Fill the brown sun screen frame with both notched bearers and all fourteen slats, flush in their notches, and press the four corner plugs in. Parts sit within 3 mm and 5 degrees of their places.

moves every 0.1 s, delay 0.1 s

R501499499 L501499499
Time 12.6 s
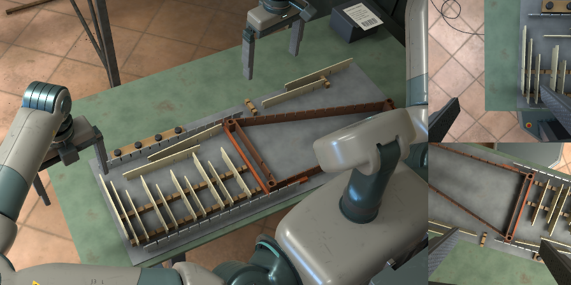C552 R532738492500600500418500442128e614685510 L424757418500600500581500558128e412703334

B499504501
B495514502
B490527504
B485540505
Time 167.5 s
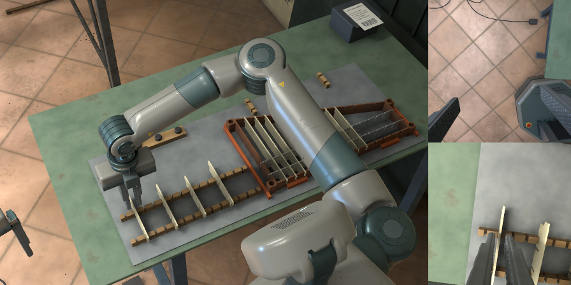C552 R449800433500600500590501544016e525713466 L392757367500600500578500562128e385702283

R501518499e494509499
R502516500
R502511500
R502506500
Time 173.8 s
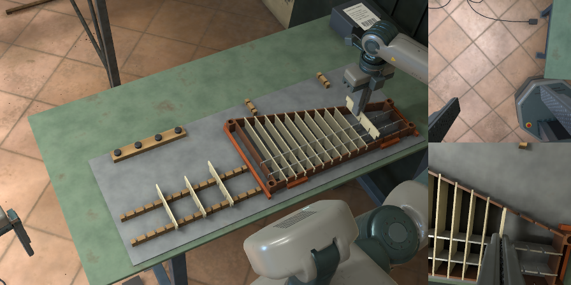C552 R598797507500600500590500544002e659737447 L393757367500600500578500562128e385702283

R500505499
R500508499
R500510499
R500511499
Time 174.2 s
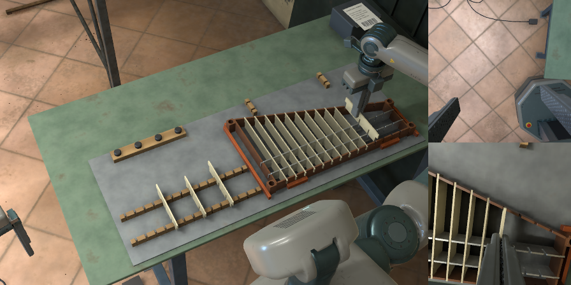C552 R598799507500600500590500544002e658737447 L393757367500600500578500562128e385702283

R500510498
R500509498
R500507499
R500508499
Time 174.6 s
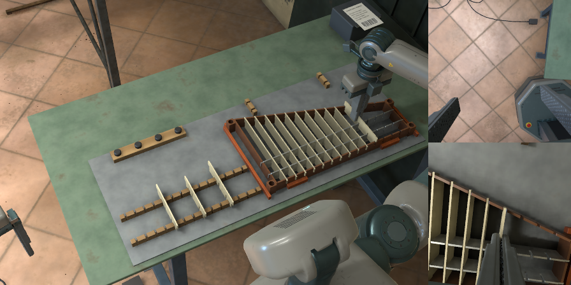C552 R598803507500600500590500544002e659738447 L393757367500600500578500562128e385702283

R500510499
R500511499
R500509499
R500505499
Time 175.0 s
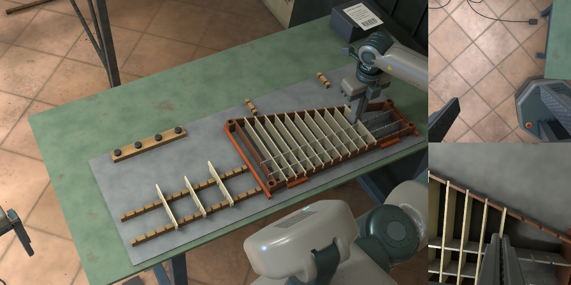C552 R598807507500600500590500544002e659738447 L393757367500600500578500562128e385702283

hold
hold
hold
R500499498500500500514
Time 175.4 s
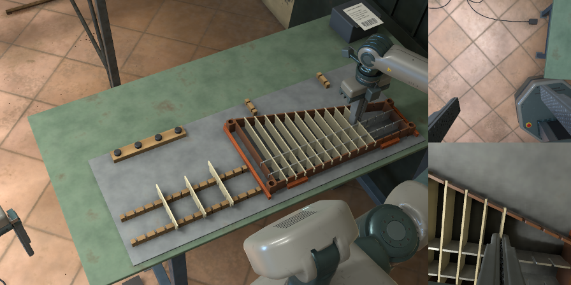C552 R598808507500600500590500544002e659738447 L393757367500600500578500562128e385702283

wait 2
R500499499
R500497499
R500488499
R498477499
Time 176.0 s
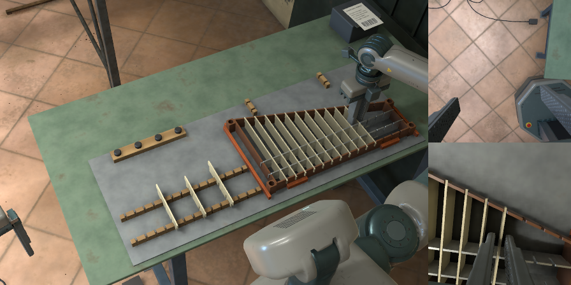C552 R598808507500600500590500544016e659738447 L393757367500600500578500562128e385702283

R490466495
R478461489
R463467481
R450477474
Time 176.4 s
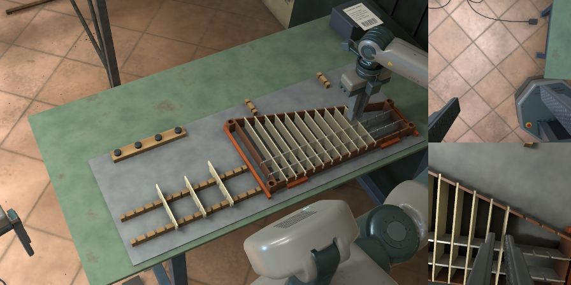C552 R595799506499600500590501544016e658737448 L393757367500600500578500562128e385702283

R441487470e476482523 Le500500500
R437494468
R436497467
R434498466
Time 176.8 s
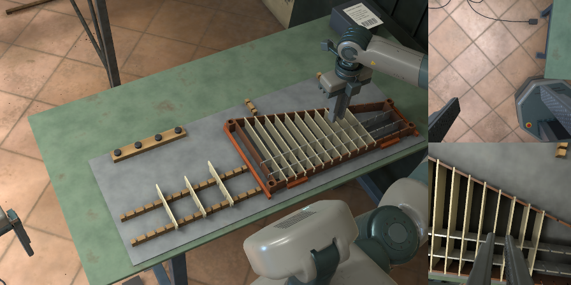C552 R579794498500600500590500544016e652733454 L393757367500600500578500562128e385702283

R436499466
R436499467
R435499467e450477530
R435500467e447477529
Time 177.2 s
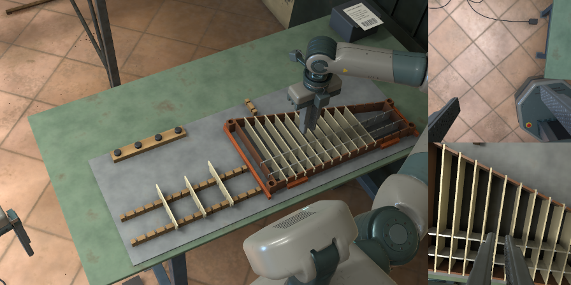C552 R558794487500600500590500544016e640726463 L393757367500600500578500562128e385702283

R435500467e442478528
R436499467e438481526
R436499467e435482524
R436499467e433483521
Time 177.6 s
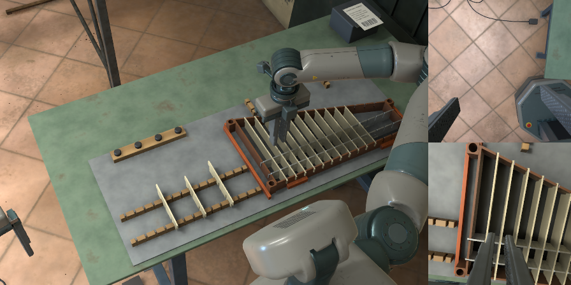C552 R538794477500600500590500544016e622719472 L393757367500600500578500562128e385702283

R436500467e431485518
R437500468e430486514
R439502469e431489511
R444506472e435494508
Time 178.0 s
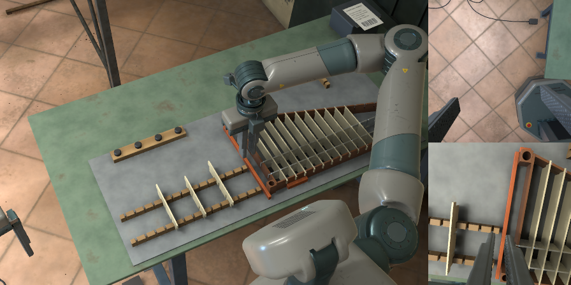C552 R517794467500600500590500544016e601713478 L393757367500600500578500562128e385702283

R455513477e447501506
R468517483
R482514490
hold
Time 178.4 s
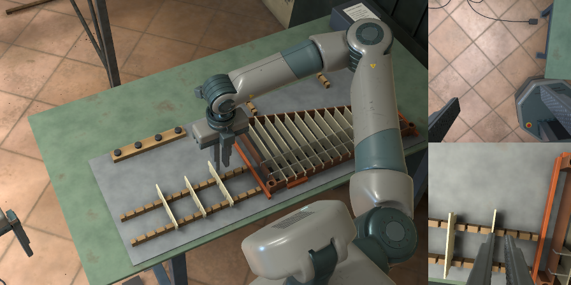C552 R502797459500600500590500544016e582712480 L392757367500600500578500562128e385702283

R498503498
hold
hold
hold
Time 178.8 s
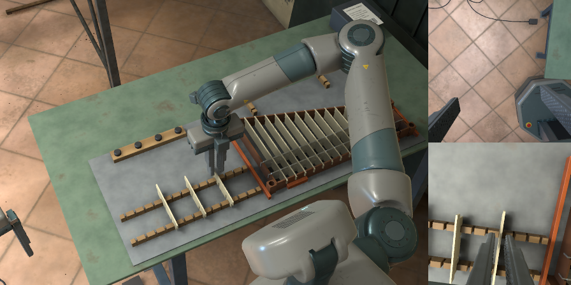C552 R499799458500600500590500544016e580713480 L393757367500600500578500562128e385702283

hold
hold
R502499500
R503500500
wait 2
R501499500
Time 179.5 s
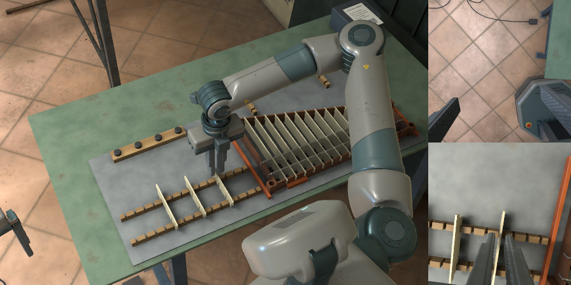C552 R500800458500600500590500544016e580713480 L392757367500600500578500562128e385702283

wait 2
R501503499
R501508499
R502515499
R501518500
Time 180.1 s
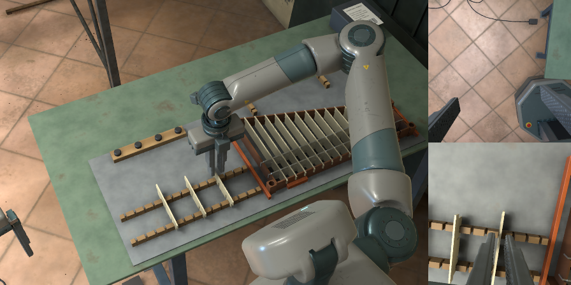C552 R500800458500600500590500544016e580714480 L392757367500600500578500562128e385702283

R501516500
R501511500
R501506499
hold
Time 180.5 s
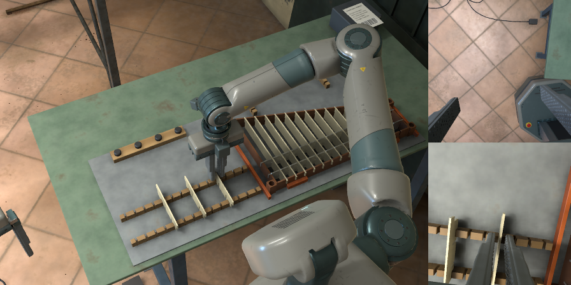C552 R500806458500600500590500544016e579717481 L392757367500600500578500562128e385702283

hold
R501500500500501500484
hold
hold
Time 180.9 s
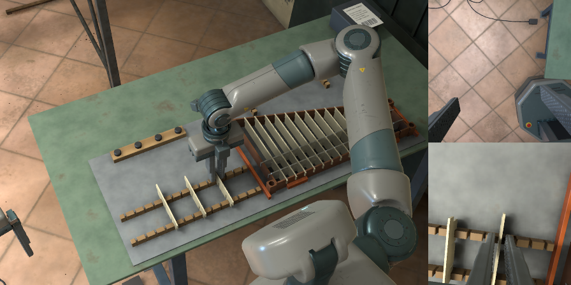C552 R500806458500600500590500544011e579717481 L392757367500600500578500562128e385702283

hold
R501498499
R501493499
R501485499
R501471500
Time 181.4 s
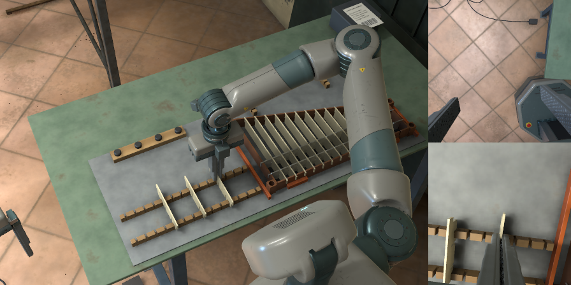C552 R500806458500600500590500544002e579717481 L392757367500600500578500562128e385702283

R503461501e506478495
R514457506
R528460513
R545470520
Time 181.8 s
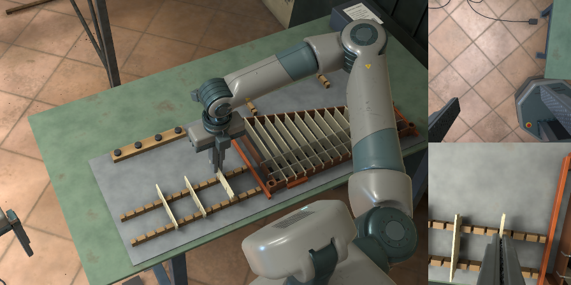C552 R501796459500600500590500544002e582712480 L392757367500600500578500562128e385702283

R557481526
R564491529
R566496531e569513486
R567499531
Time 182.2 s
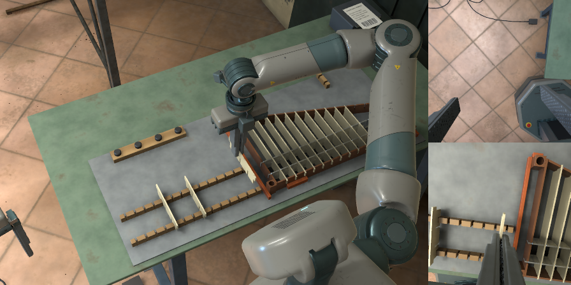C552 R516789466499600500590501544002e600712477 L393757367500600500578500562128e385702283

R567499531
R567499531
R567499531
R567500531
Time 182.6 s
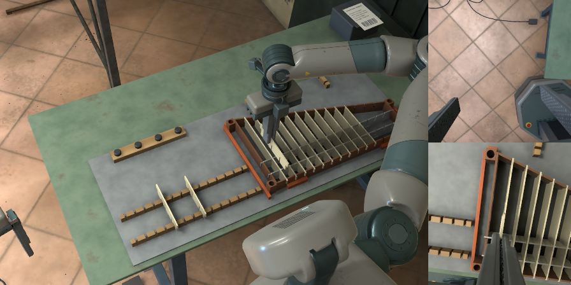C552 R537788477499600500590501544002e622717471 L393757367500600500578500562128e385702283

R567500531
R567499531e546520472
R567499530e541518472
R567499530
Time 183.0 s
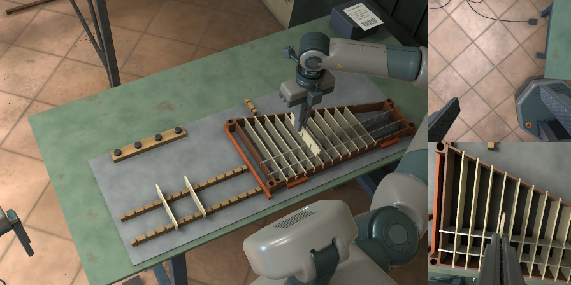C552 R557788487499600499590501544002e640725463 L393757367500600500578500562128e385702283

R566499531
R566499531
R566500531
R566502530
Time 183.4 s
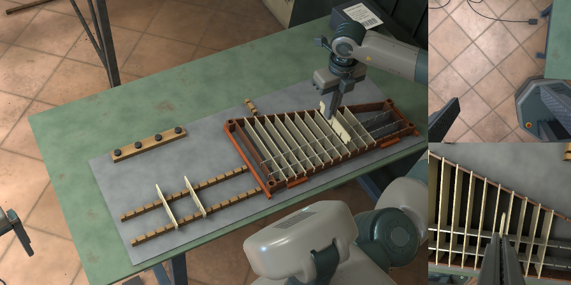C552 R578788497499600499590501544002e651731454 L393757367500600500578500562128e385702283

R563506528
R553512524
R541518519
R526520512
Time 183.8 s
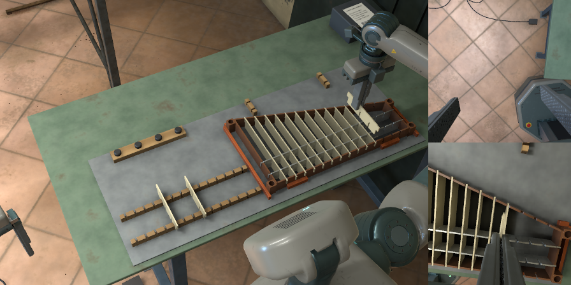C552 R598790507499600499590501544002e658737448 L393757367500600500578500562128e385702283

R514519506
R505512502
hold
R500501499
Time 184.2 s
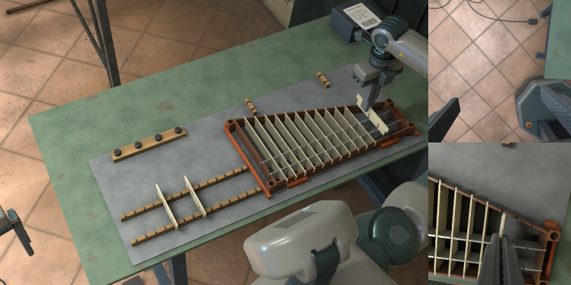C552 R604797510500600500590501544002e660738446 L393757367500600500578500562128e385702283

hold
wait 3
R499498498
R498498498
hold
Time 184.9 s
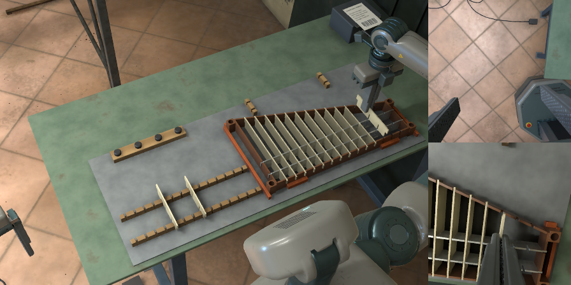C552 R605797510500600500590500544002e660738446 L393757367500600500578500562128e385702283

hold
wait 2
R500500499500499500500
R500502499
R500503500
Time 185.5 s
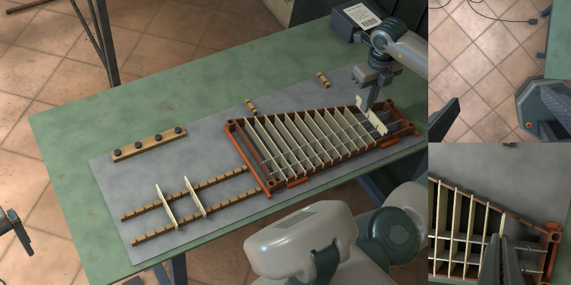C552 R604797510500600500590500544002e660738446 L393757367500600500578500562128e385702283

R500505499
R500507499
R500510499
R500511499
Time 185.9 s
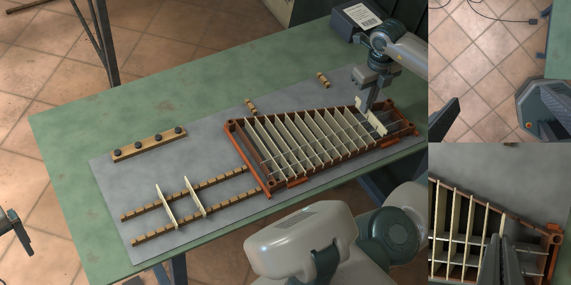C552 R604799510500600500590500544002e660738446 L393757367500600500578500562128e385702283

R500510499
R500508499
R500507499
R500509499
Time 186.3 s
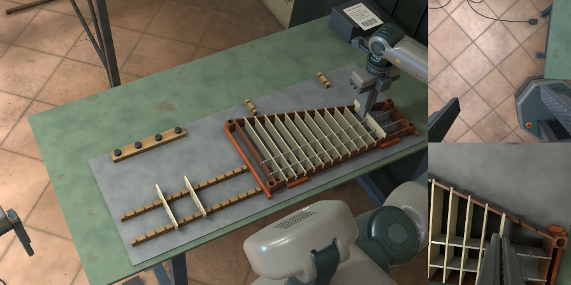C552 R604802510500600500590500544002e660739446 L393757367500600500578500562128e385702283

R500510499
R500510499
R500509498
hold
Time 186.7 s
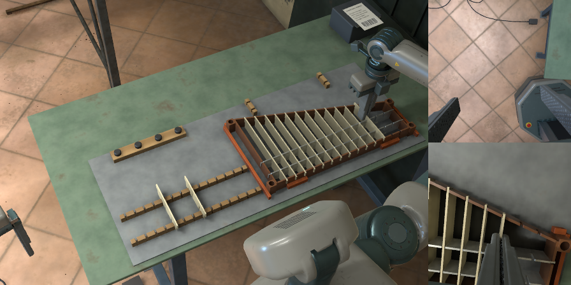C552 R604806510500600500590500544002e660739446 L393757367500600500578500562128e385702283

hold
R500500499
hold
hold
R500499499500500500514
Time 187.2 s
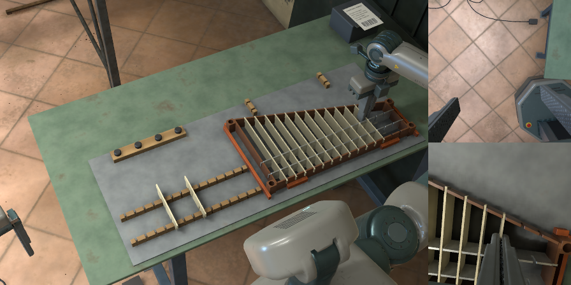C552 R604807510500600500590500544002e660739446 L393757367500600500578500562128e385702283

hold
hold
hold
R500493499
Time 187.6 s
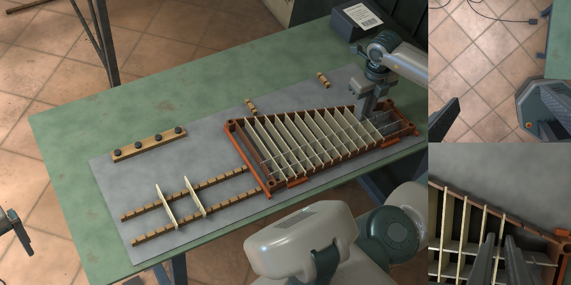C552 R604808510500600500590500544016e660739446 L393757367500600500578500562128e385702283

R500481499
R494470496
R482462490
R466464482
